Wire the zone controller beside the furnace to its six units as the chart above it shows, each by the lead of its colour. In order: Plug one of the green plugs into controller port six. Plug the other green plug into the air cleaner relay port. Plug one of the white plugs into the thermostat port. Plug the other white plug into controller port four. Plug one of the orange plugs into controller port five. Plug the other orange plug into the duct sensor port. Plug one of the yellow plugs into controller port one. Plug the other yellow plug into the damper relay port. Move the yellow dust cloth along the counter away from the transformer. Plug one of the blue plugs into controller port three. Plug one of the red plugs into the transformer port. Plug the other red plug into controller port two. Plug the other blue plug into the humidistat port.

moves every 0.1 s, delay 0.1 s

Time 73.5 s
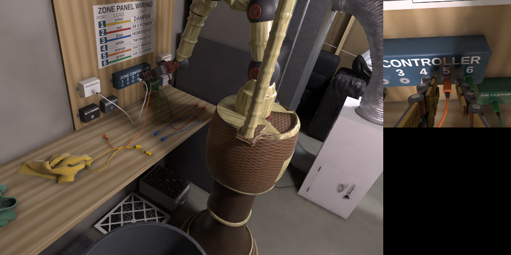C535 R450668604432557546556500583028e529532543

R525492485
R537488478500502500500
R544487473500504500500
R545487469500505499500
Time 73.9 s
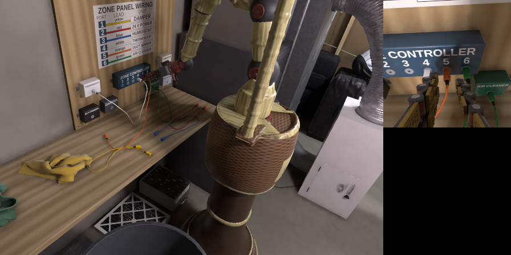C535 R456666600432557546557500582028e533528539

R540490465500506499500
R527496458500506500500
R513504451500506500500
R496509449500505499500
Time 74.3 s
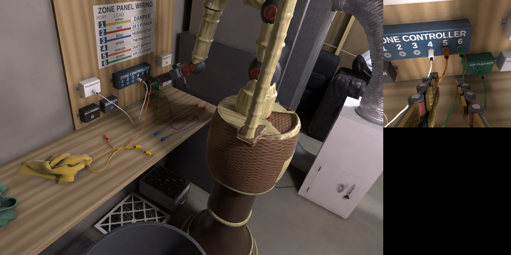C535 R474662583436557552563500577028e539521529

R485513449500505499500
R479515451500505500500
R478515452499506500500
R478514453499505500500
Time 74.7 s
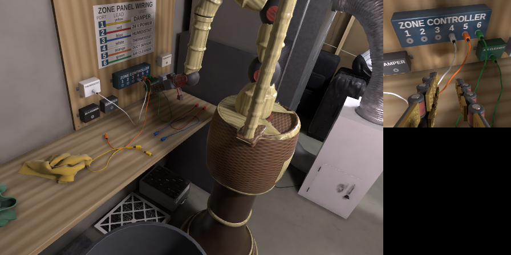C535 R468667562441557557569499572028e527524514

R479514453500505500500
R479514454500505500500
R478514453499505500500
R478514453499505500500
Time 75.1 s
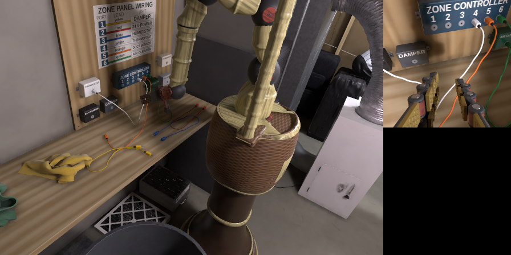C535 R458673544446557561575499567028e515531497

R478514453499505500500
R478514454499505500500
R478514454499505500500
R478515454499505500500
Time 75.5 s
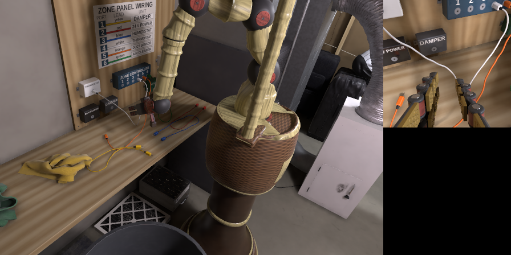C535 R446681522452558566580500559028e506538480

R477516455499505500500
R472519462499505500500
R466523472499505500500
R462527490499505500500
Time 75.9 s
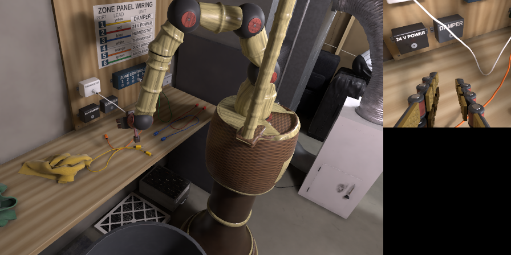C535 R434689504457558569585500553028e499549466

R463528505499504500500
R470523514499503500500
R479514513
R490505508499500501500
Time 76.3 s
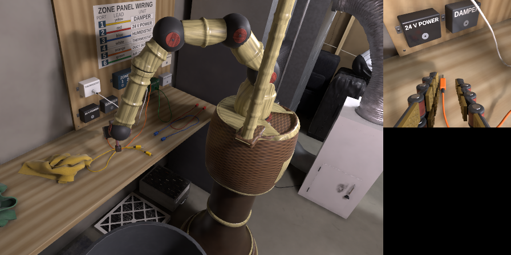C535 R419701504463559572589499546028e489564466

hold
hold
R502498501
hold
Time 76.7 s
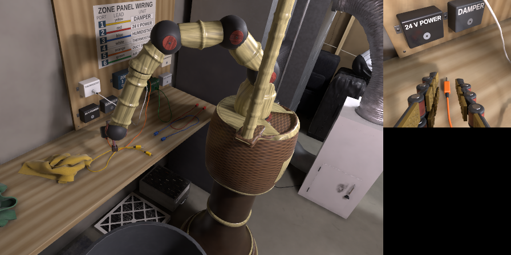C535 R416702506463559572589500546028e487566467

hold
R501498502
R501498502
hold
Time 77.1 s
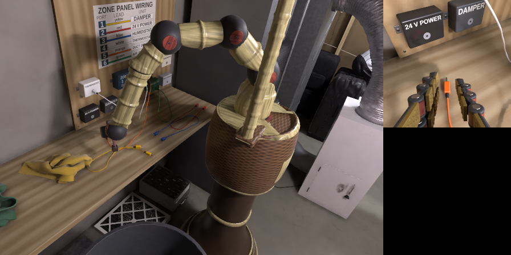C535 R416703506463559572589500546028e487566468

hold
R499503505
R496509509
R495515511
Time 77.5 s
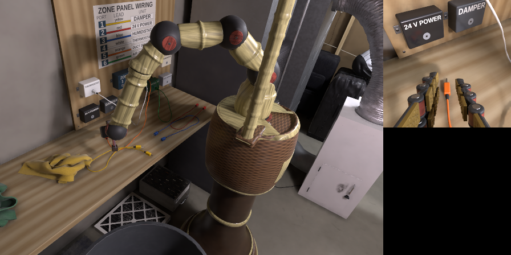C535 R415704508463559572589500546028e487567468

R495516509500499500500
R498515506
R499512503
R501509501
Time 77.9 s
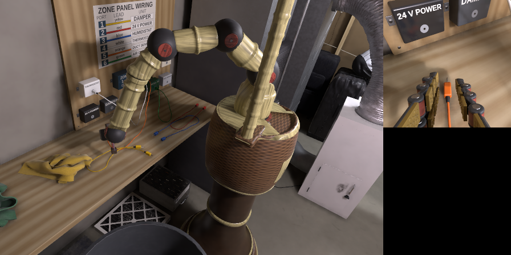C535 R413711511463559572589499546028e484574470

R501506501
hold
R502500501
hold
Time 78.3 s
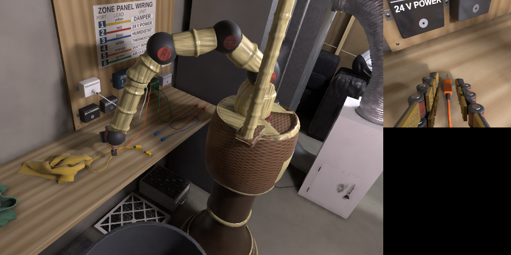C535 R413714511462559572588500547028e484577471

R502500501500500500472
hold
hold
hold
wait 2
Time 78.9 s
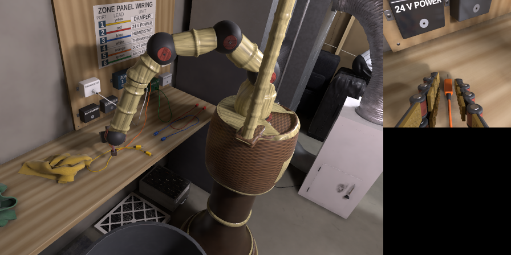C535 R413714511462559571588500547022e484577470

hold
hold
hold
R503499501
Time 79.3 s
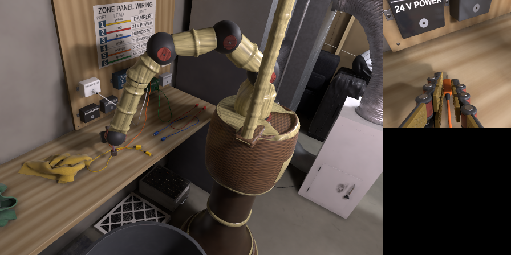C535 R413714511462559571588500547013e484577471

hold
hold
R505486499500499500500
R508473498
R512459494500497500500
